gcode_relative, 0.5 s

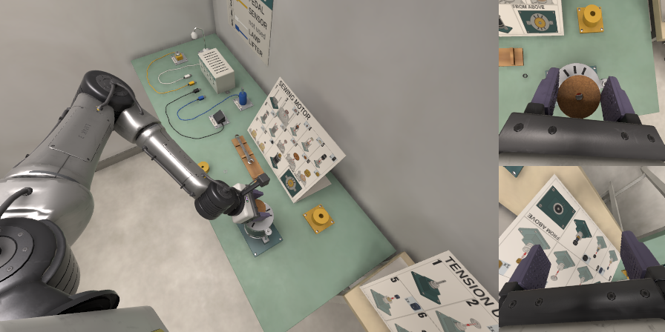R 326 -512 1108, 18 1 -98, -71 69 -13, 94. L 388 187 1077, 58 -33 -74, -50 -87 0, 56. Base. Head 45 61. Camera 206 46 1731, 34 34 -88, 71 -71 0

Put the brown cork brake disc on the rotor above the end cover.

T2 G91 G1 X6.4 Y-3.4 Z-11.3 A0.0 B0.0 C0.0 S46.3
